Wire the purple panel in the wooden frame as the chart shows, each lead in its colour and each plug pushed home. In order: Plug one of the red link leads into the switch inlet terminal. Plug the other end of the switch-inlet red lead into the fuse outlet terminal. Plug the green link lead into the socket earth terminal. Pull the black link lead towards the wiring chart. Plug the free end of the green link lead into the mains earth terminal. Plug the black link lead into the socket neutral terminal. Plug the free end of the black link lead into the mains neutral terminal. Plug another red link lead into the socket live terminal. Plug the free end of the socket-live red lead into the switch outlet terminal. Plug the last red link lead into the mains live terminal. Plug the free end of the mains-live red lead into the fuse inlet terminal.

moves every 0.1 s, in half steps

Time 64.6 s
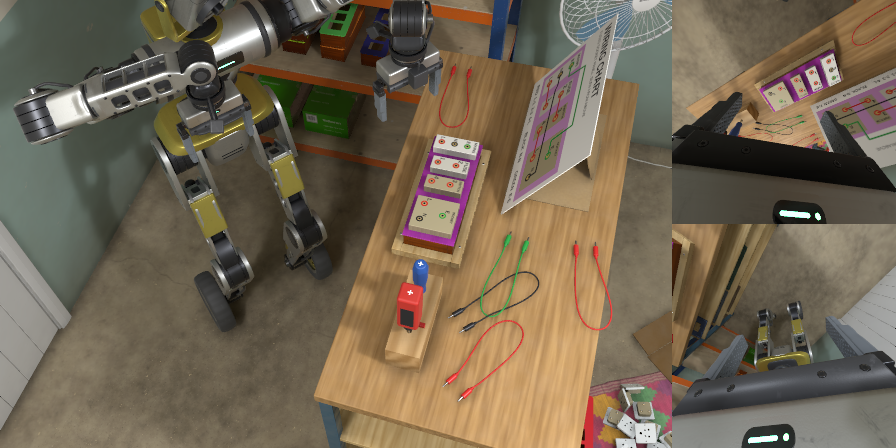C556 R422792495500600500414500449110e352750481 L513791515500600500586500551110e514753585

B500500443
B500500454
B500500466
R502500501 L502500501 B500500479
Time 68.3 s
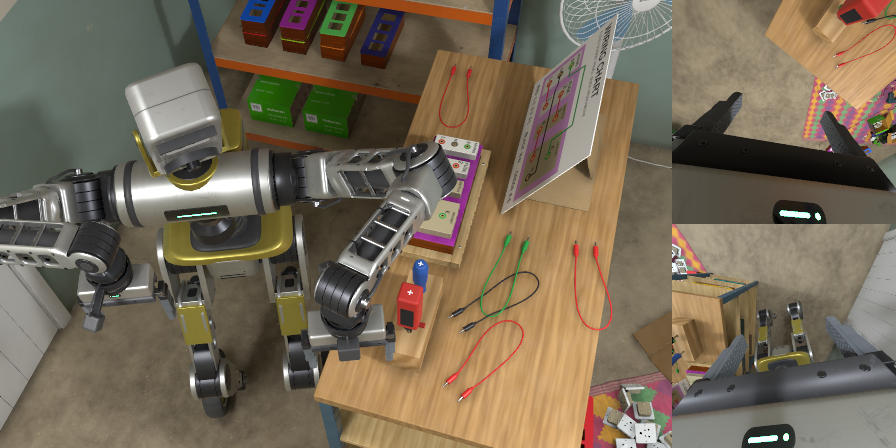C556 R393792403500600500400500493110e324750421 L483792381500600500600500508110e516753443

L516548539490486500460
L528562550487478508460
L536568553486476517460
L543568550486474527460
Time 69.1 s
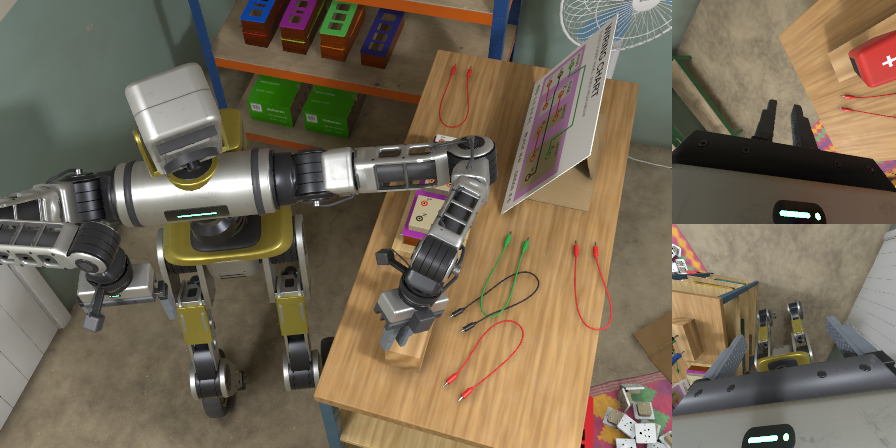C556 R393792403500600500400500493110e324750421 L502817399464591478580542543021e540787474

L569534520501462543500
L579534520506460536500
L589534520511456530500e491564543
L601536523516452519500e491542533
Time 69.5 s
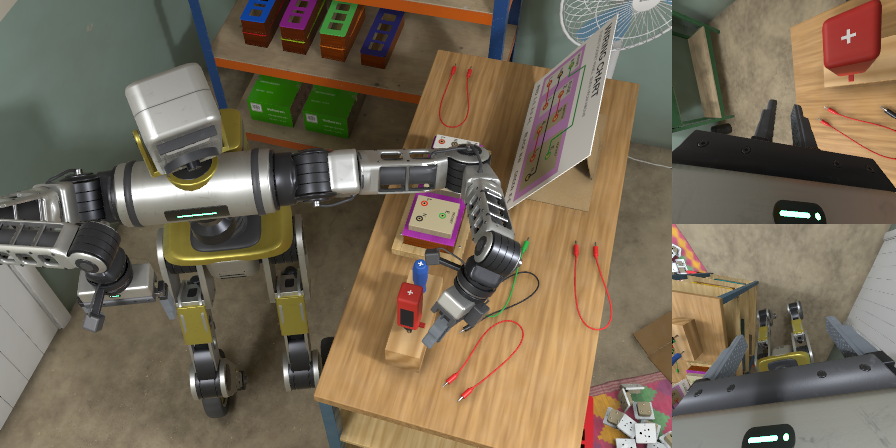C556 R393792403500600500400500493110e324750421 L520824403450581468549556566021e540807486

L609538527520450510500
L612536529520452502500
L615536531520452497500
L618536535519452494500
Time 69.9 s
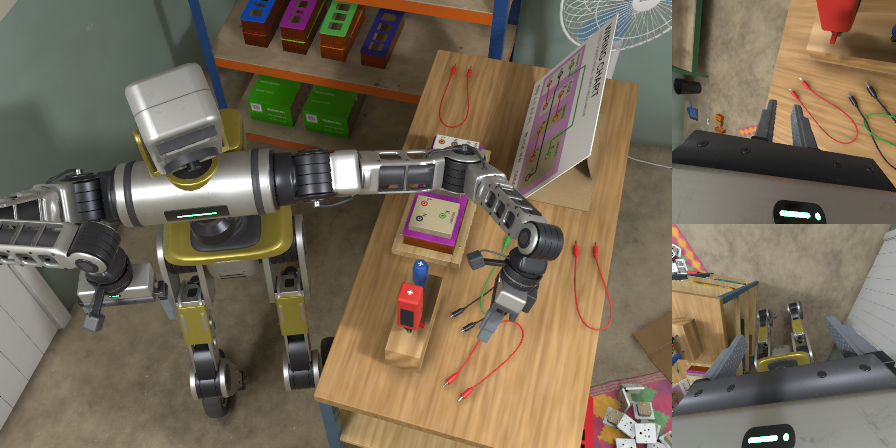C556 R393792403500600500400500493110e324750421 L541831409459584464523548585021e538813490

L616536537519450491500e497500515
L614534540518450486500
L613532544517450483500
L610528549514450483500
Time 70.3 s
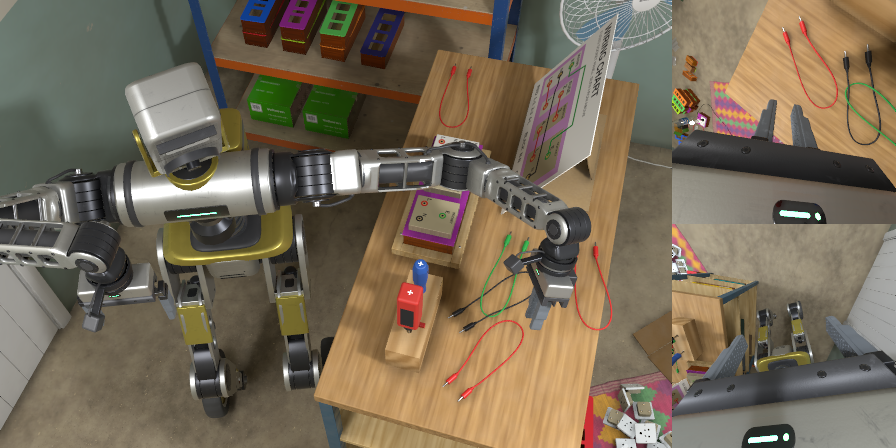C556 R393792403500600500400500493110e324750421 L566839418479591464492535593021e537813493

L606524554512448484500
L602518561507446483500
L597514564506444485500e493508520
L587512570507442487500e493504520
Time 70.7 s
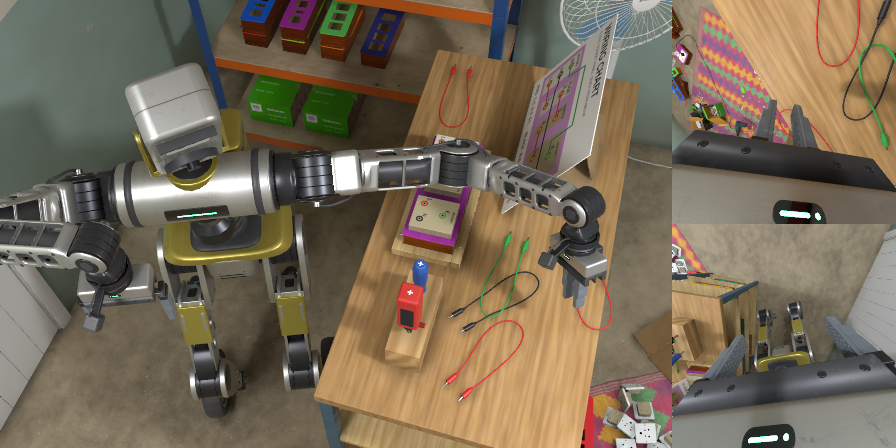C556 R393792403500600500400500493110e324750421 L590844433505594467455532583021e536816496

L580512574507440490500e494502518
L566518577509440494500
L553524580514442500500
L537522576522446504500
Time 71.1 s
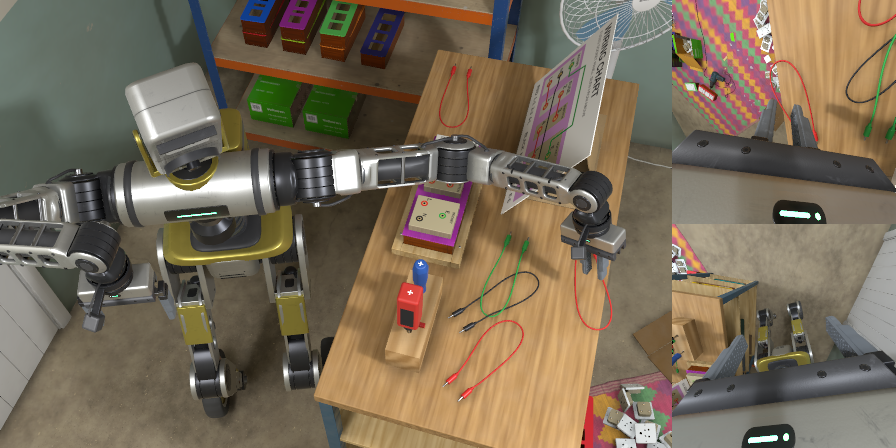C556 R393792403500600500400500493110e324750421 L602849449518596478426528562021e535816499

L524522569529452504500
L513520564539458504500
L505518562545464505500
L497518562546466504500
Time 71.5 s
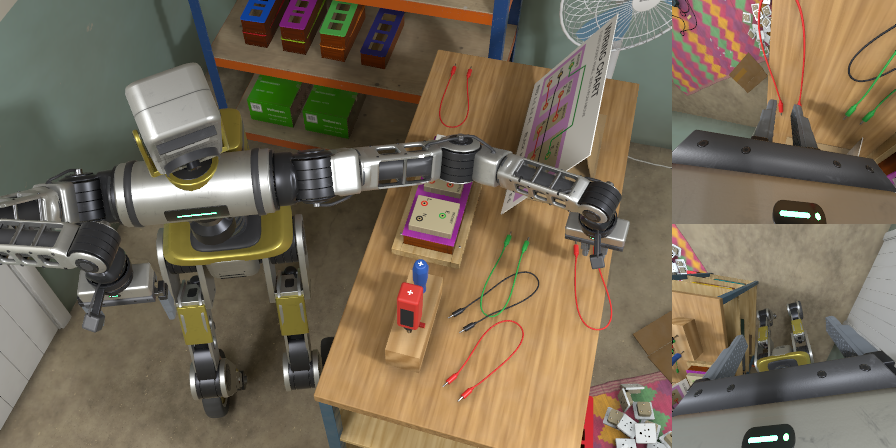C556 R393792403500600500400500493110e324750421 L605853464516598511409511540021e537812496

L493520564548466502500
L491524560542470500500
L488530551533476499500
L490534537523482499500
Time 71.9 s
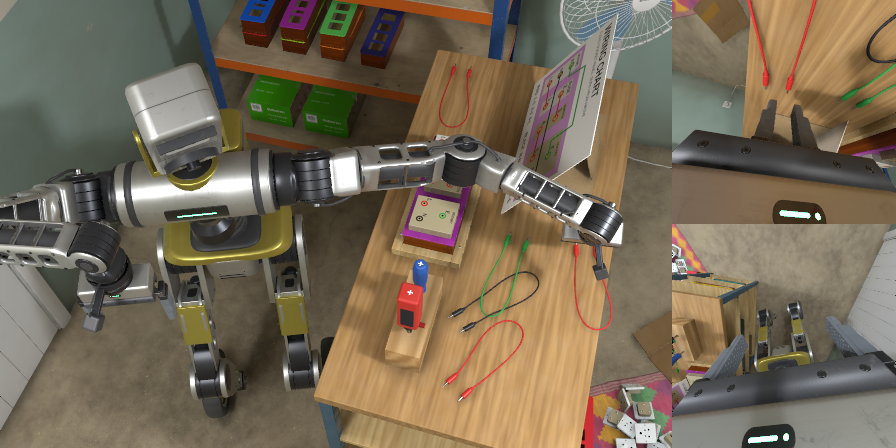C556 R393792403500600500400500493110e324750421 L603860478508589545402500518021e538809493

L494532523516488499500
L497520510
hold
hold
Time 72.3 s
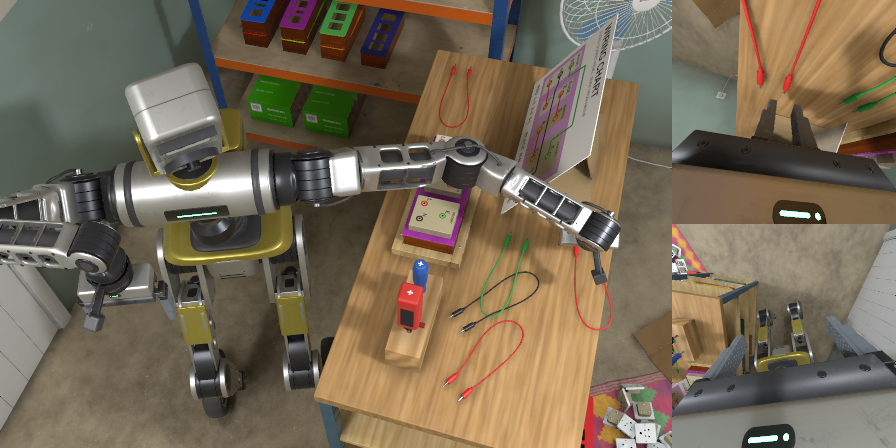C556 R393792403500600500400500493110e324750421 L602863480507586550401500514021e538809492

hold
L500514497
L500526497
L501532498
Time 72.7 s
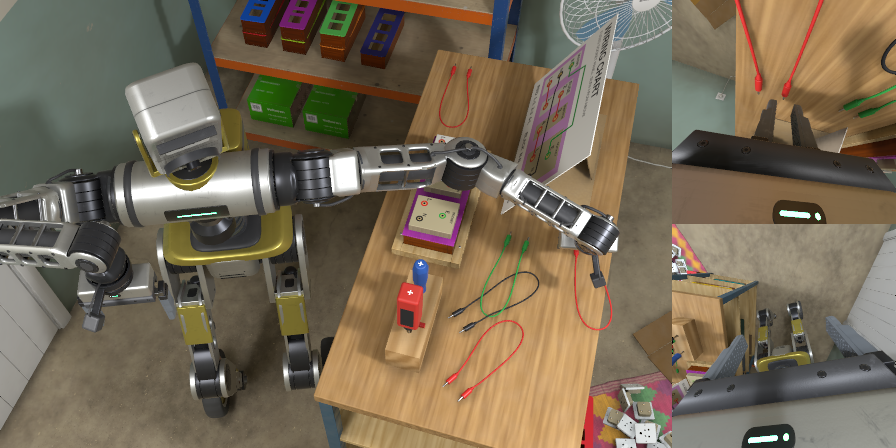C556 R393792403500600500400500493110e324750421 L602866479507587550401500514021e539809491

L501534498
L500532497
L500526497500502500500
L501520498
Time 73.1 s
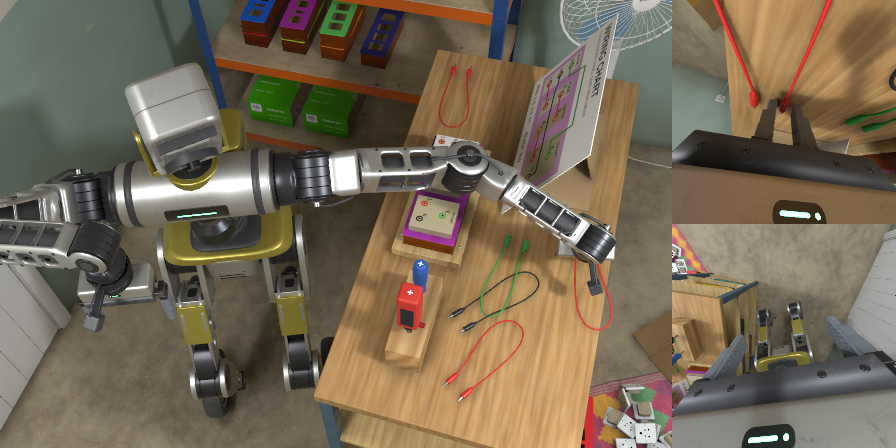C556 R393792403500600500400500493110e324750421 L602873479507586550401500515021e539810489

L501512498500500500500
L500506500
hold
L500504500
hold
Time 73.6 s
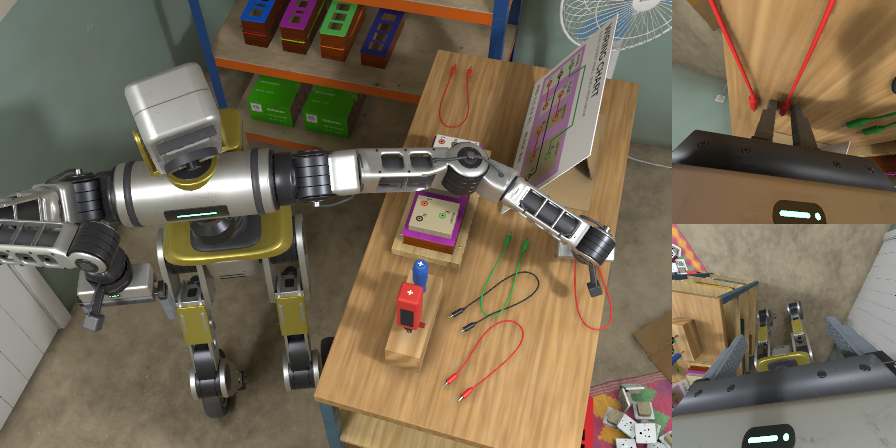C556 R393792403500600500400500493110e324750421 L602874479507586550401500515021e539810488

L500504500500500500478
hold
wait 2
L500500500
L496484499497498500500
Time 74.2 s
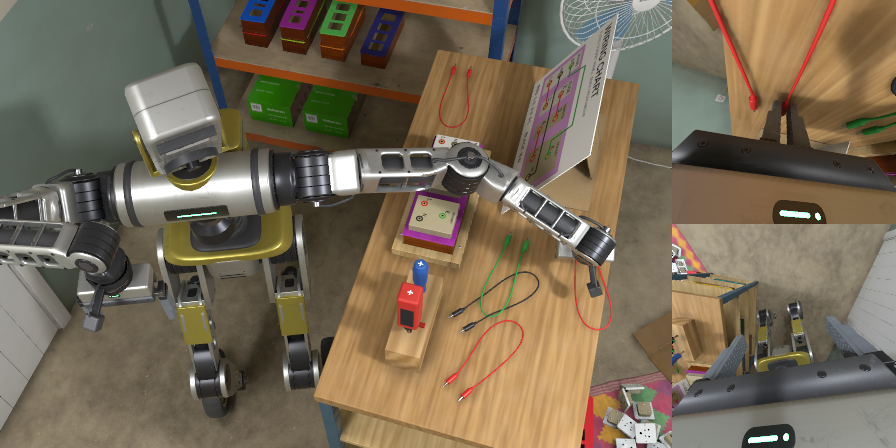C556 R393792403500600500400500493110e324750421 L602874479507586550401500515009e539810488

L488464499494496498500
L477446498489494495500
L467440498483492490500
L458440497472490485500
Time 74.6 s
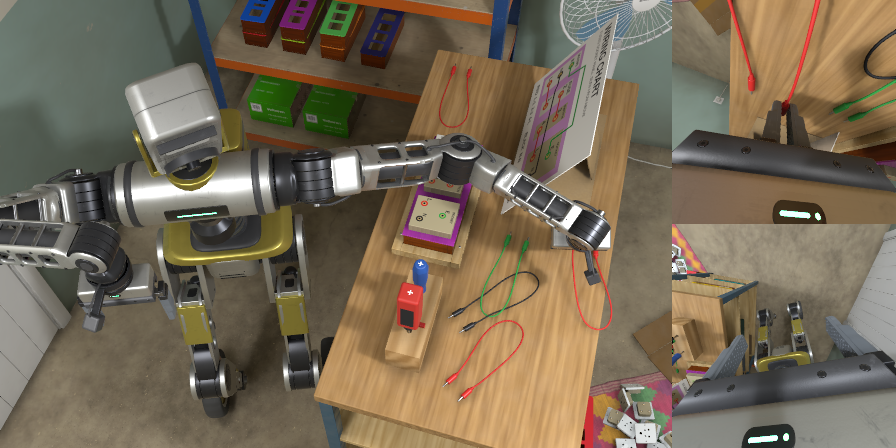C556 R393792403500600500400500493110e324750421 L598864478510590542401506511009e536814499

L452444498461488479500
L453452501452492478500
L458460500446496476500
L457458501445500470500
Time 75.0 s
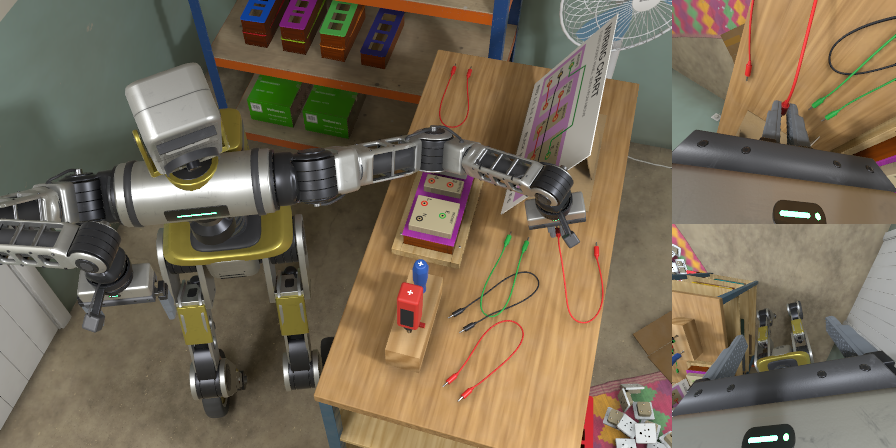C556 R393792403500600500400500493110e324750421 L589854478522596515402522501009e523827515

L453452503448504465500
L444444509452510463500
L437440516456512461500e400568529
L431444531455512467500e396564519
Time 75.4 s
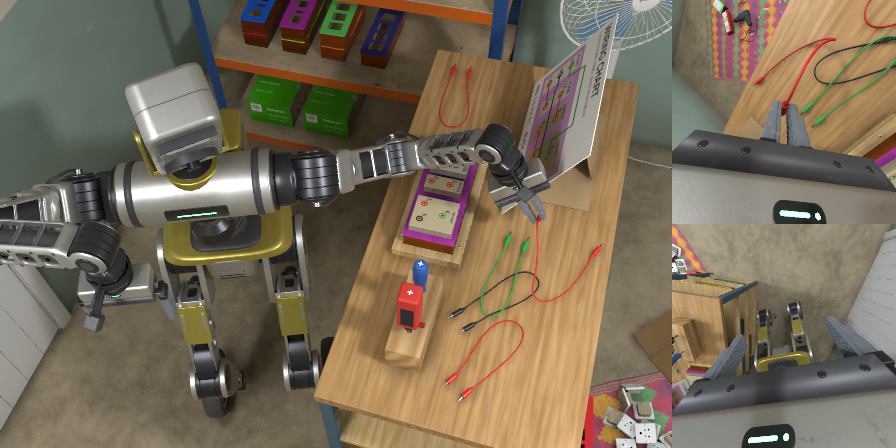C556 R393792403500600500400500493110e324750421 L577841480549583475413549492009e503842523

L426450548453514476500
L429462557454508492500e425548488
L436474562457500509500e453530486
L442486560462486522500e470514498
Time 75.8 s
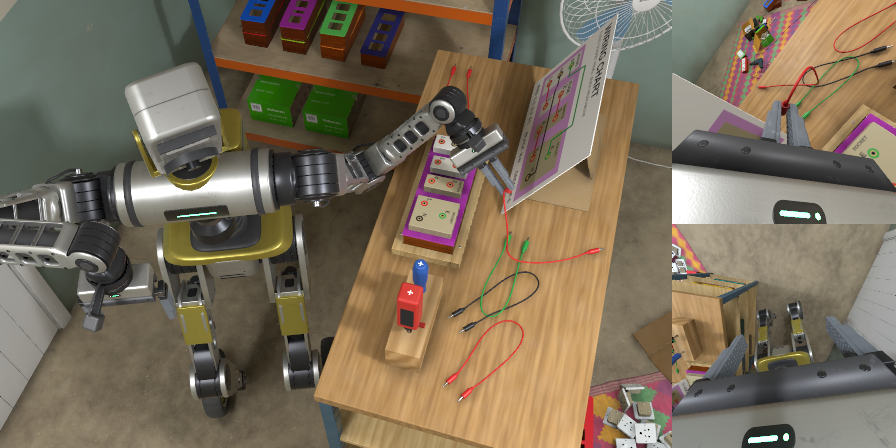C556 R393792403500600500400500493110e324750421 L561832492554566448417551478009e487852523

L446492555468474531500e474504509
L447496550471464531500
L449498547471456526500
L451500548469452519500
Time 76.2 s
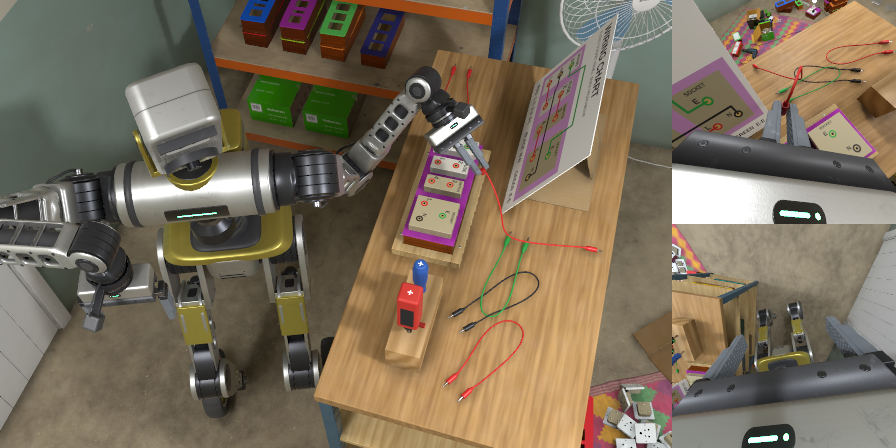C556 R393792403500600500400500493110e324750421 L550831504555565447419525447009e479854523

L452502549465452512500
L456514545465458504500
L462526536470468501500
L474542526480478498500e460534439
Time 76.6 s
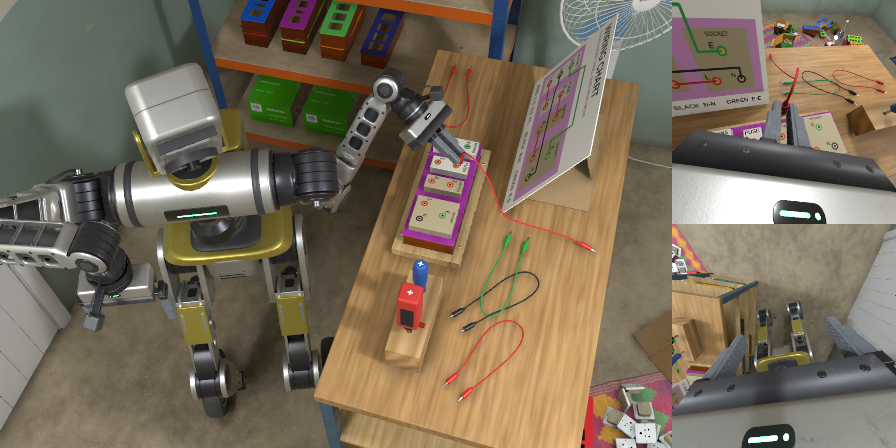C556 R393792403500600500400500493110e324750421 L541833513567556451438506422009e466861516

L484556516487486498500e479534430
L493562507e493528434
L499558502499498502500e505522445
L500538500e507512466
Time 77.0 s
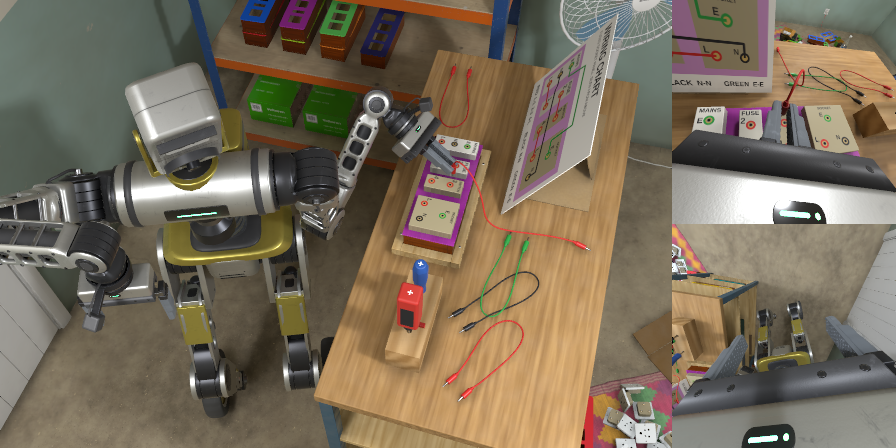C556 R393792403500600500400500493110e324750421 L538844516572551452445500417009e464867502

hold
hold
hold
hold
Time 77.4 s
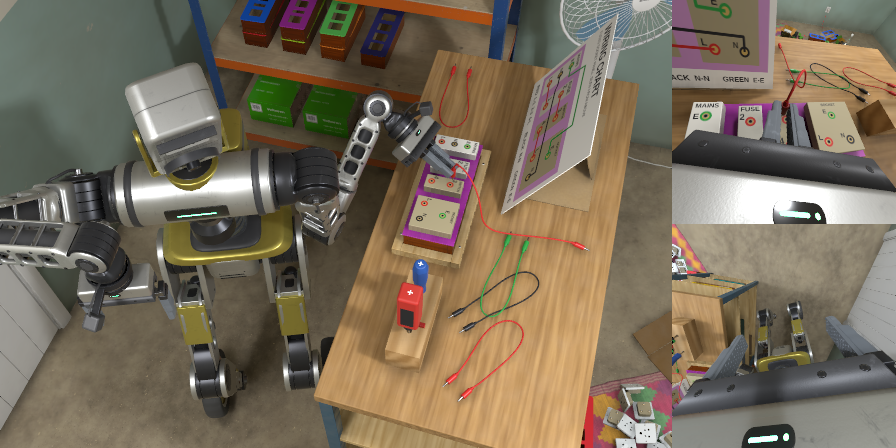C556 R393792403500600500400500493110e324750421 L538848516572551453445500416009e464868500

hold
L500500497
L496500492500500497500
L494502491e503506482
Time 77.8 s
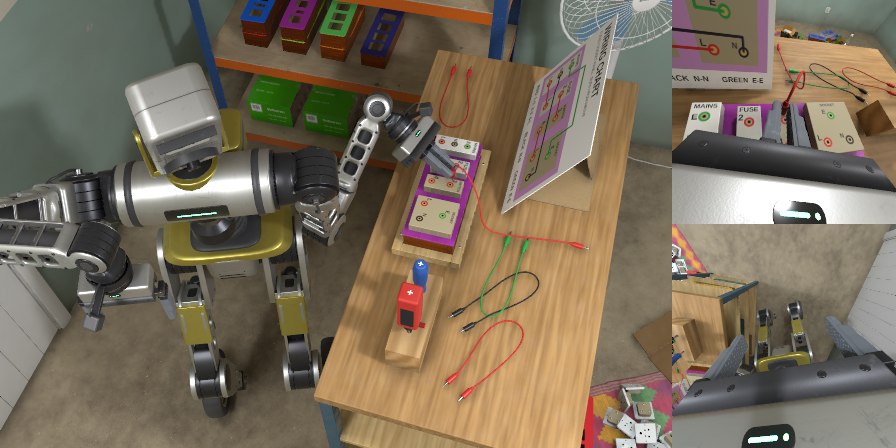C556 R393792403500600500400500493110e324750421 L537848515572551453445500416009e464868499

L494502491e508506481
L496502492e505504486
L498504496
L498508499
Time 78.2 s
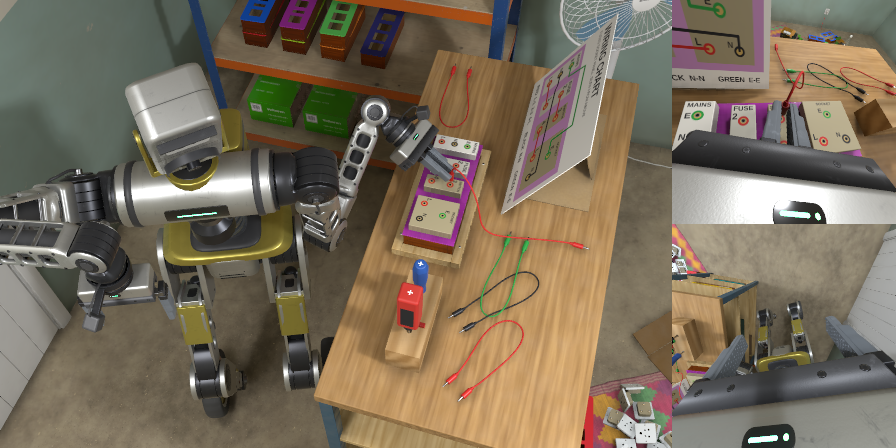C556 R393792403500600500400500493110e324750421 L536848514572550453445500416009e465869496

L500512500
L500512500
L500510500e504502488
L500514500e506504485
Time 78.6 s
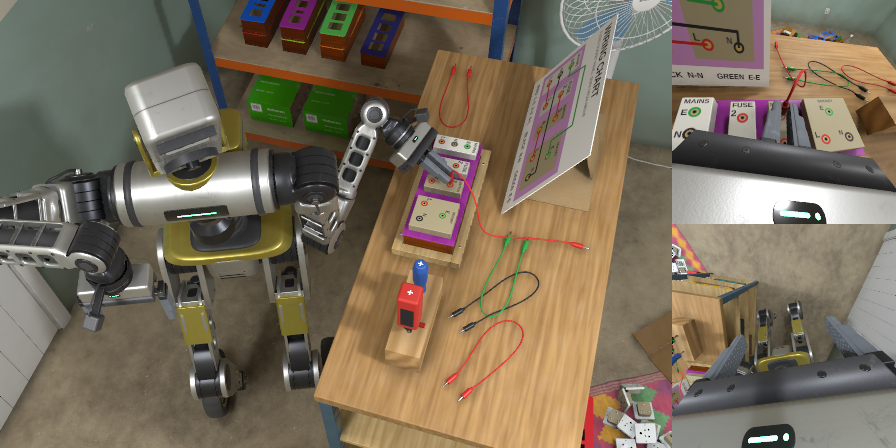C556 R393792403500600500400500493110e324750421 L536850514572550453445500416009e465869494

L503514500
L503516500
L501516498500500500500
L503518500
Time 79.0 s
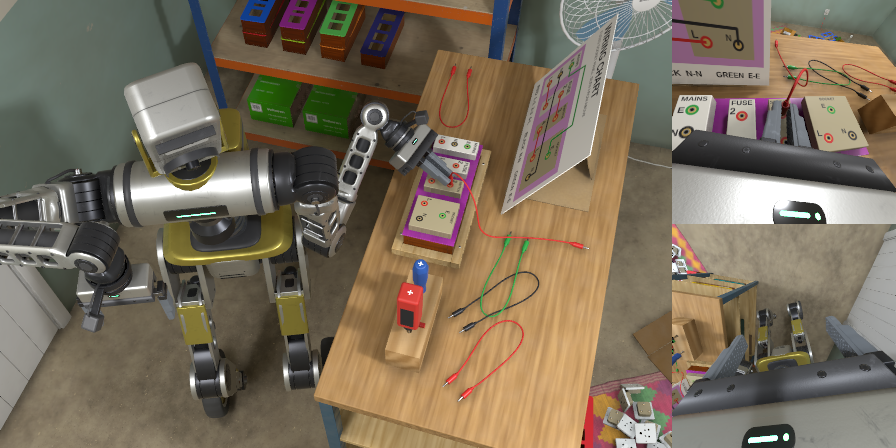C556 R393792403500600500400500493110e324750421 L536852514573549453445501416009e464869493

L503522500
L503522500
Le503502490
hold
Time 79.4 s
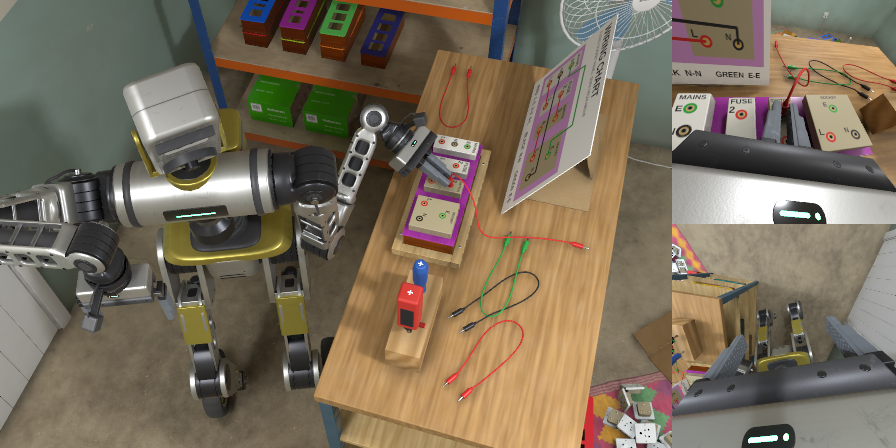C556 R393792403500600500400500493110e324750421 L536853514574548452445501416009e464870491

L503514500
L503510500
L503506500
L501504498
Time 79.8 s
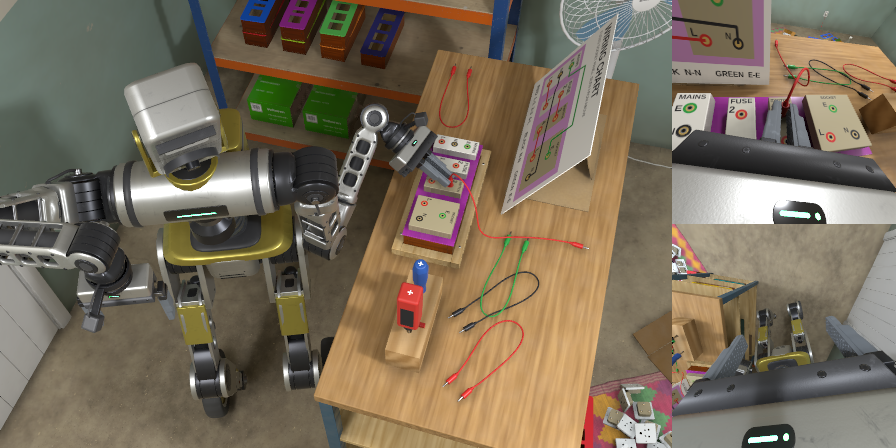C556 R393792403500600500400500493110e324750421 L536853514573549452445501416009e465870491

hold
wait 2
L500500500500500500500
hold
hold
